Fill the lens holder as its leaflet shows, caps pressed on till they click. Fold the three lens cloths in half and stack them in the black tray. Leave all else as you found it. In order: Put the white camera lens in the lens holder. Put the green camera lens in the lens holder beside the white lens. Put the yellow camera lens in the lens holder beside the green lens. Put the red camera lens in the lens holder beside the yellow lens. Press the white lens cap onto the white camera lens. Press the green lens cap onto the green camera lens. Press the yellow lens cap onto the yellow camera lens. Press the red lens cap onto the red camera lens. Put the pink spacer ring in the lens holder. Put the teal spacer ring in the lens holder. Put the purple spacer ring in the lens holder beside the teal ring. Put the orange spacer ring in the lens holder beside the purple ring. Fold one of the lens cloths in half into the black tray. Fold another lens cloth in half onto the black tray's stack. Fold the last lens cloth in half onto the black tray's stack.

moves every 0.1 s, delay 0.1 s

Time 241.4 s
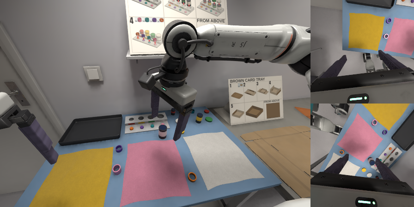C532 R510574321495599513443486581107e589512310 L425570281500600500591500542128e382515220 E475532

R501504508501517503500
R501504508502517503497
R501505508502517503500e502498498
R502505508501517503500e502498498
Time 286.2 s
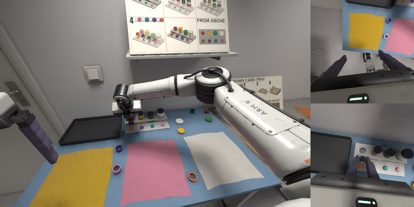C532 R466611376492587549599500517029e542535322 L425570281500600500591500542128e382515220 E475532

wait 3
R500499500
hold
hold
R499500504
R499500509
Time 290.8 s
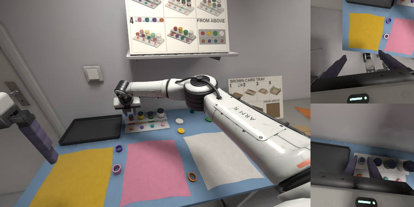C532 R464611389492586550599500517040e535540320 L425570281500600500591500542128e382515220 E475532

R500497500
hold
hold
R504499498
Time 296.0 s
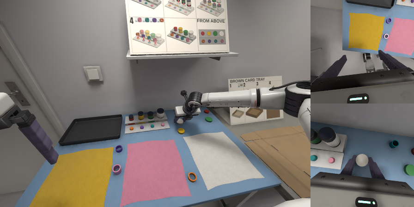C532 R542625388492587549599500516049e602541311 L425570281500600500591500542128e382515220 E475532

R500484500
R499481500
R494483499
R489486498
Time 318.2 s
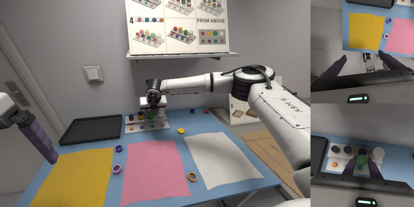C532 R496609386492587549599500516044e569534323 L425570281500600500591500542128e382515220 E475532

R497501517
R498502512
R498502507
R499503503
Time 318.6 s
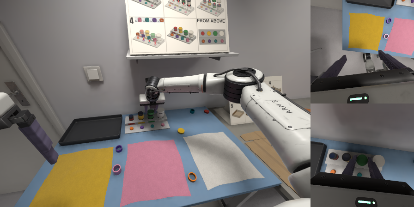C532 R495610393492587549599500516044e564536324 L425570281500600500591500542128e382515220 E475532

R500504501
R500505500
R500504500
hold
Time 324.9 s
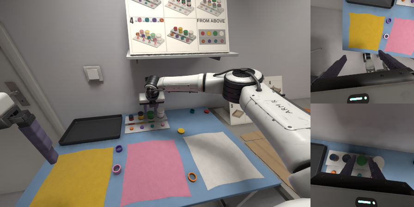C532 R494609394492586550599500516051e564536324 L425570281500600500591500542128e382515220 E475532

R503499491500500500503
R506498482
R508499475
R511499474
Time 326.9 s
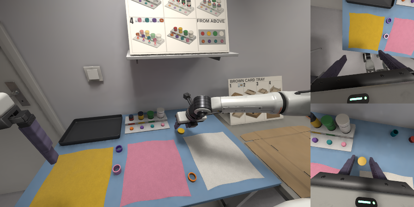C532 R540620367492587549599500517057e611541304 L425570281500600500591500542128e382515220 E475532

R501514500
R500511500
R499507500
R500504500
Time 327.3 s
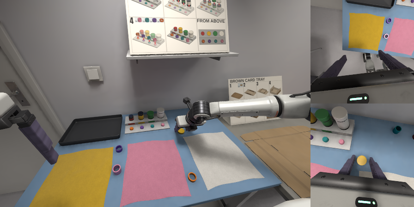C532 R540624367492587549599500517057e611542304 L425570281500600500591500542128e382515220 E475532

hold
R500500500
R500500500500500500460
R500500500500500500460
R500500500500500500460
hold
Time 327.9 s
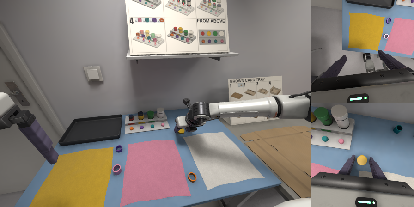C532 R540625367492587549599500517057e610542305 L425570281500600500591500542128e382515220 E475532

R500500500500500500460
hold
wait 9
R500495500
R500490500
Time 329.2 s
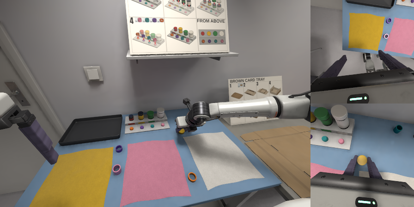C532 R540625367492587549599500517039e610542305 L425570281500600500591500542128e382515220 E475532

R499485500e500493499
R498483500
R494484501
R491488502
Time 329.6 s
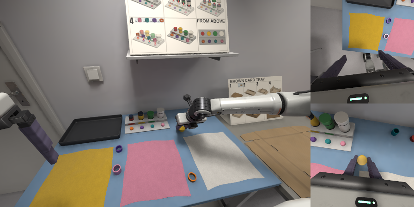C532 R540619367492586550599500517039e611540304 L425570281500600500591500542128e382515220 E475532

R483492504
R476494506
R467495507
R460494509
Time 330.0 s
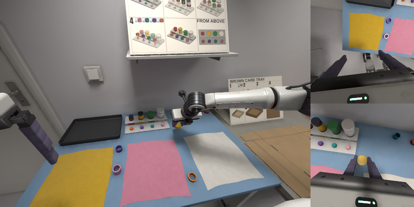C532 R533615369492587549599500516039e605538308 L425570281500600500591500542128e382515220 E475532

R457493509e460490521
R455492510e458491519
R455492510e458493516
R455493510
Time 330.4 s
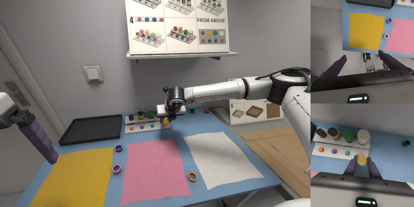C532 R514612373492587549599500516039e589534317 L425570281500600500591500542128e382515220 E475532

R456492510
R457492509
R462494508
R467495507
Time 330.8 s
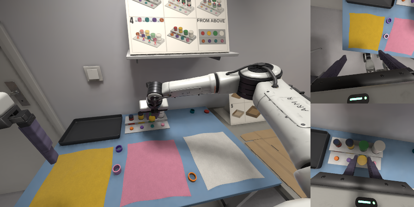C532 R493609378492587549599500516039e566533323 L425570281500600500591500542128e382515220 E475532

R474496505
R480496504
R487497504
R492498502
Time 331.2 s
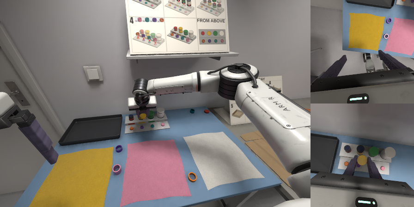C532 R483607380492587549599500516039e558533323 L425570281500600500591500542128e382515220 E475532

R496499501
hold
hold
hold
hold
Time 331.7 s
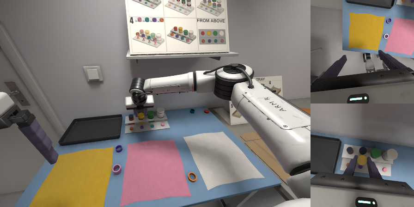C532 R481607380492587549599500517039e556533323 L425570281500600500591500542128e382515220 E475532

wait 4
R499500504
R499501509
R497501515
R496500520
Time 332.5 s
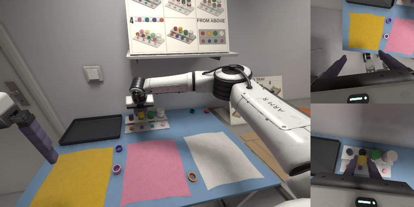C532 R480607384492587549599500516039e554535323 L425570281500600500591500542128e382515220 E475532

R496500519
R497501515
R498502510
R500503506
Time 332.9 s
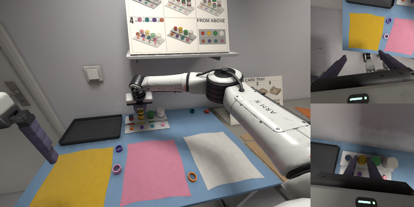C532 R479607391492587549599500516039e550537323 L425570281500600500591500542128e382515220 E475532

R500504502
R500504500
R500504500
R500504500
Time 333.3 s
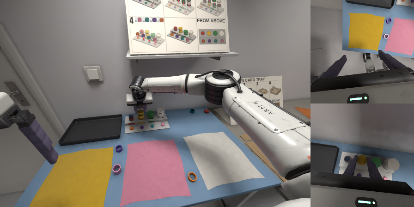C532 R479609391492587549599500517039e550538323 L425570281500600500591500542128e382515220 E475532

hold
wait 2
R500501500
R500502500
R500503500
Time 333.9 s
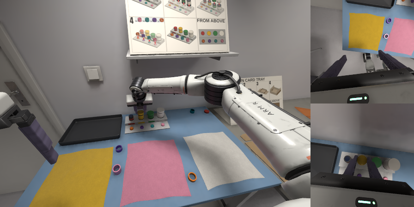C532 R479610391492587549599500517039e550538323 L425570281500600500591500542128e382515220 E475532

R500503500
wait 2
R500504500
R500505500
R500507500
R500508500
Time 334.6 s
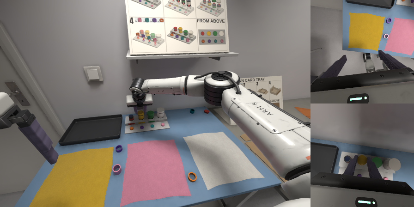C532 R479610392492586550599500516039e550539324 L425570281500600500591500542128e382515220 E475532

R500509499e498500500
R500511499
R500511500
R501512500
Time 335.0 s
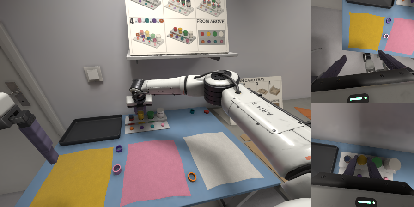C532 R479611392492586550599500516039e549538324 L425570281500600500591500542128e382515221 E475532

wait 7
R500507499
R501503499
R500500500
R500497500
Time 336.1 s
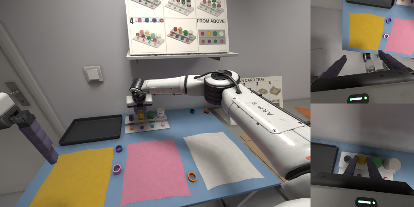C532 R479610392492586550599500517039e550538323 L425570281500600500591500542128e382515220 E475532

R500496500
R500494500
hold
hold
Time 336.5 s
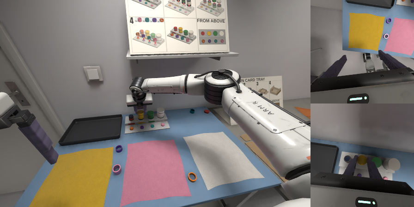C532 R479609391492587549599500517039e550537323 L425570281500600500591500542128e382515220 E475532

hold
R500502500
R500504500
R500505500
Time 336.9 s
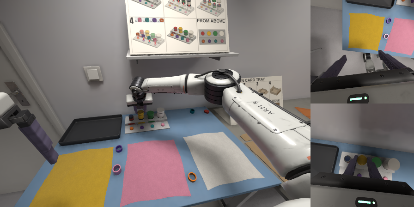C532 R479610391492587549599500517039e550537323 L425570281500600500591500542128e382515220 E475532

R500503500
R500502500
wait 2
R500501500500500500510
R500501500500500500509
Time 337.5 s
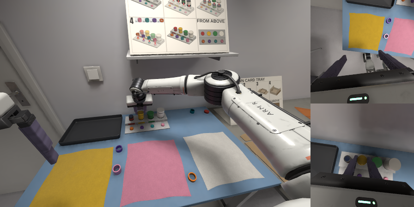C532 R479610391492586550599500517039e550538323 L425570281500600500591500542128e382515220 E475532

hold
hold
R500499500
R500496500
R500492500
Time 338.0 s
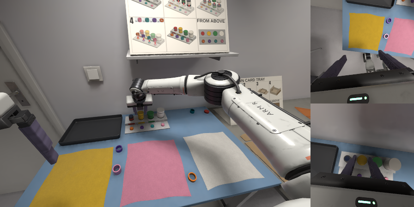C532 R479610391492586550599500517048e550538323 L425570281500600500591500542128e382515220 E475532

R500488500
R500488500
R500492500
R500497500
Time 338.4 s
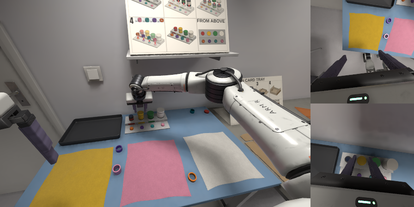C532 R479606391492586550599500517048e550536323 L425570281500600500591500542128e382515220 E475532

hold
hold
R504499500
R511498500
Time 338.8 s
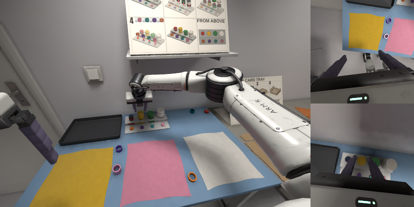C532 R479605391492586550599500517048e550535323 L425570281500600500591500542128e382515220 E475532

R521497501
R530497502500500500503
R539496503
R545497503499501500500
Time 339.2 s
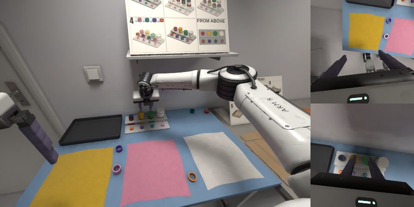C532 R492604392492586550599500517051e563534323 L425570281500600500591500542128e382515220 E475532

R547498505499503500500
R547500507500504500500e533497494
R547501508500505500500
R547501508499505500500
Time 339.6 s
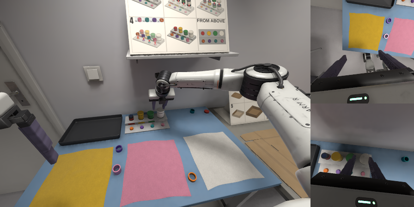C532 R513603395494586550599501511051e579533320 L425570281500600500591500542128e382515220 E475532

R547501509499505499500
R547501509500505499500
R547502509500505500500
R547503509500505500500
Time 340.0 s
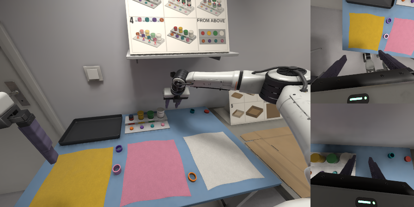C532 R531604398497587550600500505051e588534318 L425570281500600500591500542128e382515220 E475532

R546504510500505500500e521503490
R546506511500505500500e518503491
R546508512500505500500e515504492
R545510513500504499500
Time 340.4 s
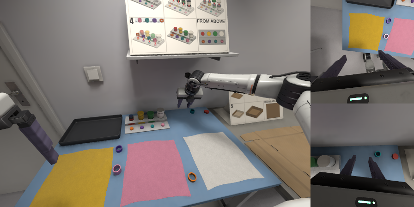C532 R551606403501587550600501497051e598536313 L425570281500600500591500542128e382515220 E475532

R545509513500504499500
R545509513500504500500
R545510512500504500500
R544510513500504500500
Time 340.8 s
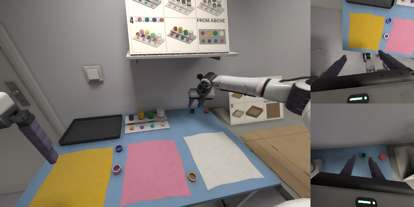C532 R571610408504587549600500492051e603539310 L425570281500600500591500542128e382515220 E475532

R542509512500504500500
R539508511501504500500
R534507509501503500500
R528506508500503499500
